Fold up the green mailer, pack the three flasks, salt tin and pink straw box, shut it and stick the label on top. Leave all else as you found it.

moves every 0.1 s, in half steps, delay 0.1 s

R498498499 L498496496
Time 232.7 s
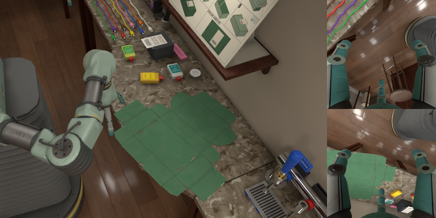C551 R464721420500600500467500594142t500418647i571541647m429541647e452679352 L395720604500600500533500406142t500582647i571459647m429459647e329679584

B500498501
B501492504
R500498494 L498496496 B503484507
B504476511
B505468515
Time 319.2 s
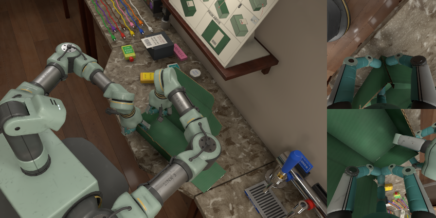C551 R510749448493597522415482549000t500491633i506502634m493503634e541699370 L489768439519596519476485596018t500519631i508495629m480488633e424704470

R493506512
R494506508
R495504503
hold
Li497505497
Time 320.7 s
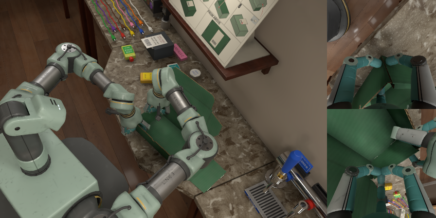C551 R509750450493597523415482549000t500491633i506502634m493503634e539700372 L489768439519596520476485596018t500519631i508496629m482487632e424705470

R498498499500498500500 Lm507504496
R495498509500486500500 Lt500497498i499503498m503502498
R492498519500474500500 Lt500501500i501500500m500500501
R488498527500464500500 Lt500502500i501499500m499499500
R488500529500462500500 Lt500503500i502498500m498499500
R489500522501472498500
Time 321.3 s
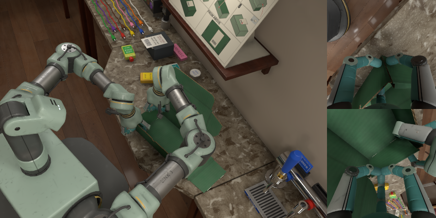C551 R508750453490597522410482540000t500491633i506502634m493503634e537699374 L489768439519596519476485596020t500521631i509497629m482487632e424705470

R493500512
R496504502
R498510499
R500516497
R500518497
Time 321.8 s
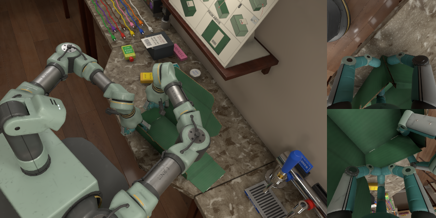C551 R506751456488597521406482528000t500491633i506502634m493503634e534699376 L489768439519596519476485596024t500523631i511495629m480486632e424705470

R500516497 Lt500499500
R500514497 Lm500501500
R500514497 L503496503498496499500
R500516497 L508494506497490497500
R500518497t500502498i495499497 L511494509497480495500t500499499
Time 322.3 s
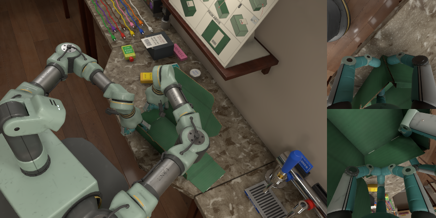C551 R506753456488597521406482528000t500491633i506502634m493503634e534701376 L489768439519596519476485596024t500523631i511495629m479486632e424705470

L510494506495474493500
L509496505495474493500
R501516498 L509498505495476493500
hold
Rm505498498 L507498504i496500499
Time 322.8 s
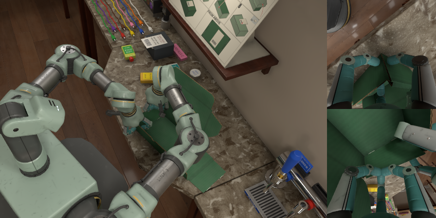C551 R506754456488597521406482528000t500492632i506502632m494503632e534701376 L491768440520596519461490592025t500522631i514495630m479486632e423706470

Li495500499
Lm501502499
Ri496499498 Li494500498
Rm504498498 Li494500498
Rt500501500 Li493500498
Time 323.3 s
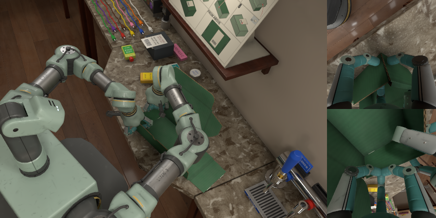C551 R506754456488597521406482528000t500492632i506503632m494503632e534701376 L491767440520596519458491590025t500522631i514495630m479486632e423707470

Rt500501500 Lt500501501
Ri497498499 Li493500498
R500516497
R503520497 Lt500499500
R504524498 Li493499497
R507530498499502502500 Li492499497
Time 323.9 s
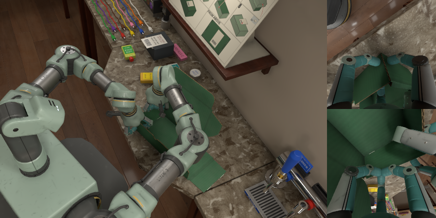C551 R506754456488597522406482528000t500492631i506503631m494503632e534701376 L491768440520596519458491590024t500522631i512495630m479486632e423707470

R507532498m503497499
R505534497 Li492499496m502501499
R505536497t500500501 Li493500496
Ri498498500 L506498502500500500500
hold
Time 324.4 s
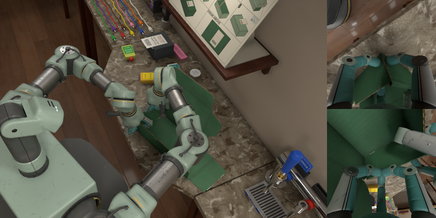C551 R507755456486597522406480528000t500492630i506504630m494503631e534702376 L491768440520596519458491590023t500522631i511494630m480486632e423707470

R504532498 Li493500496
hold
Rm502497500 Li493500495
Lt500499501i496498499m499502501
R503526500 L505498504t500495501i501498502m498501501
R502518501 L502500504i502498503
R502512501497500497500 L499502507t500496498i496502499m505504497
R500508503 L498504506t500491494i486508490m515509490
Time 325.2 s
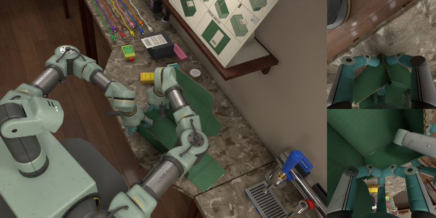C551 R507755456486597522406480529000t500493630i506504630m494504630e534702376 L491767440520596519457491590023t500520633i513493631m479487632e423707470

R500506503i499497500 L496506507t500486489i478513479m523513482
L495504506t500485490i478513479m520512485
R495506496 L495502506t500484490i480514480m515510491
R495506496 Lt500484490m513509492
L496502505
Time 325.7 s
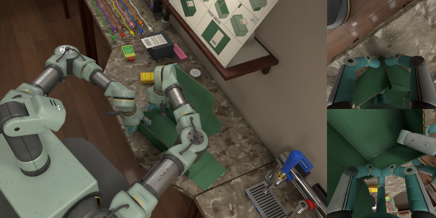C551 R507754457487597521406481529000t500492630i506503631m493503631e533701377 L490768441520596519458491590013t500517631i509493630m488491627e422707470

Rm502498499 Li481514481m514509491
hold
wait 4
Ri500499499 L500498500
hold
Rt500500501 Lt500485488i482514481m514508492
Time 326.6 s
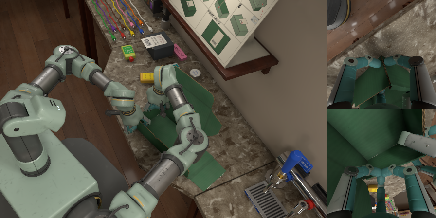C551 R507754457487597521406482529000t500492631i506503631m493503631e533701377 L490768441520596519458491590011t500516632i508495629m488491629e421707471

Ri500499500
L498498499
hold
Lt500484487
hold
Rt500499501 L498498499
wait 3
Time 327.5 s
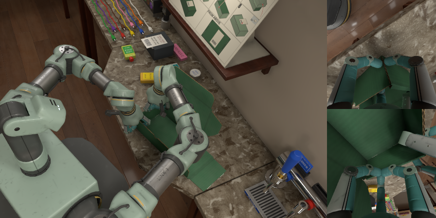C551 R507754457487597521406482529000t500491630i506503631m493502631e533701377 L490768441520596519457491590010t500516632i507498628m487491630e421707471

Rt500500501 L501498498t500484486i483511483m515507491
Lt500487489i486509487m512506493
R498510499 Lt500495496i494504496m505502498
R500516503500502500500 Lt500501500i500500501m500500501
R502518504 Lt500502500i501499500m499499500
L500500500500502500500t500503500i503498500m498499500
R502516501 L502498501503514500500t500504499i504497499m497498499
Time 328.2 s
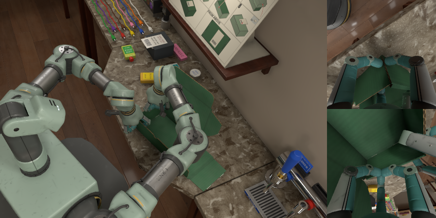C551 R507755457487597521406481529000t500491630i506503630m493503631e533701377 L490768441520596519457491590012t500517633i508498629m486490631e421707471

L499496504504528498500t500511500i513491502m489494500
L501494508504540498500t500511501i514490504m485493502
L502496513504546495500t500507501i512491504m485494502
L503496515504548495500t500502500m488496502
L504498517502550494500m492498501
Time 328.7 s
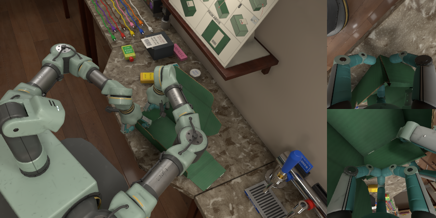C551 R507755457487597521406481529000t500492630i507503630m494503631e533702377 L490767442525595517475489596041t500529633i521488631m472483632e418706471

L504498517504550495500i502499501
L506500515504550495500m499500500
L507500514505548497500m502501500
Rm501497500 L508500512507548498500m504502500
L511500512506538500500m505503500
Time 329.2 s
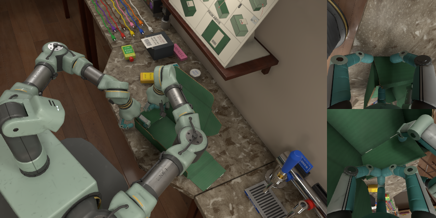C551 R507755457487597521406481529000t500492630i507503630m494503631e533702377 L491767445532594510508487599049t500529633i525486633m465481633e411706473

L514502509504526501500m505503500
L513500506502514501500m505503500
L512500502m504502500
Lm504502500
hold
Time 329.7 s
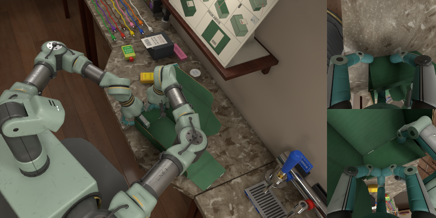C551 R507755457487597521406481529000t500492630i507503630m494503631e533702377 L494768447534594506526485595045t500529633i525486633m471484633e411705473

hold
Lm501501499
Ri499499500
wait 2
R500514500 L500498500t500496500i497502500
R500512500 L500498503t500494500i496502500
R500508500 Li496502500
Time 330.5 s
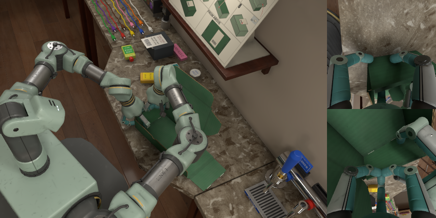C551 R507755457487597521406481529000t500492630i507503630m494503631e533702377 L494768447534594506526485595042t500528633i524486633m473485633e411705473

R500506500 L499498504t500496500i496502500
R500504500 L499498504i496503500
L497498503t500498500i496503500
Lt500498500i496503500
L497498500t500498500i495502500
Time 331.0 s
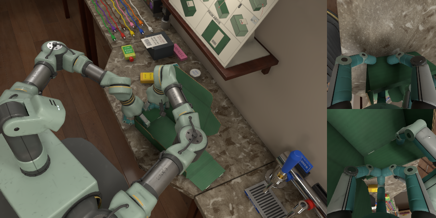C551 R507755458487597521406481529000t500491630i507503630m494503631e532701377 L494768448533594506526485595034t500522633i519490633m473485632e410705473

Ri498499500 Lt500497500i495502500
Lt500497500i495502500
Lt500497500i495502499m501500500
Lt500497500i494503499m501500500
Lt500497500
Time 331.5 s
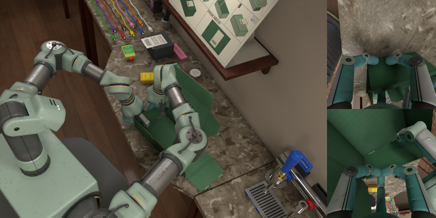C551 R507754458487597521406481529000t500491630i506503631m493502631e532701377 L493768448533594506526485595028t500518633i514493634m473484633e410705473

Lt500497500i494502499
Lt500497500i493502499
Lt500497500m501500500
Lt500497500i493502499
Lt500496500i493502498m499500500
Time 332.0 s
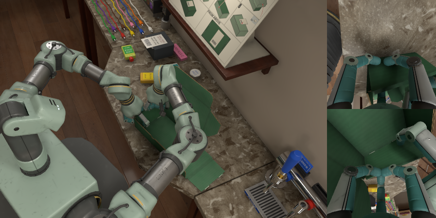C551 R507754458487597521406481529000t500491630i506503631m493502631e532701377 L493768448533594506526485595022t500514633i511496635m473484633e410705473

Lt500498497i492502494m505503497
Lt500492493i484507486m516509492
Lt500487488i478510478m524514484
Lt500487489i479510478m522512485
Lt500487492i481509483m515508490
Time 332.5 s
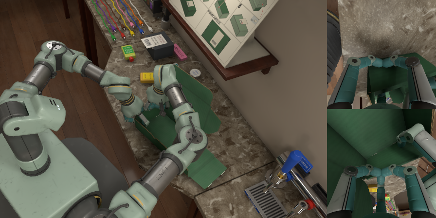C551 R507754458487597521406481529000t500491630i506503631m493502631e532701377 L493768448533594506526485595009t500509630i505499631m480489630e410705473

L501492498501504498500t500486491i479510482m515508490
L503492500506516500500t500486490i478511480m516508489
L503494500506520500500i478511479m516509488
Li479511479m515508488
Lt500491492i483509485m511506492
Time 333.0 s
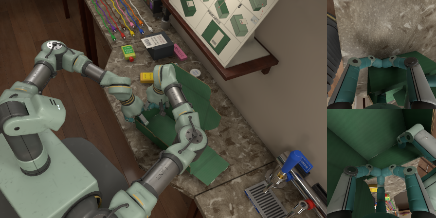C551 R507754458487597521406481529000t500491631i506503631m493502631e532701377 L494768448533594506532483593006t500507631i505498631m482491630e410705473

Lt500489491i481510482m513507490
Lt500487489i479511479m516508488
R500498497500500500500 L500498497500500500500i478512478m517508487
hold
Rm502498499
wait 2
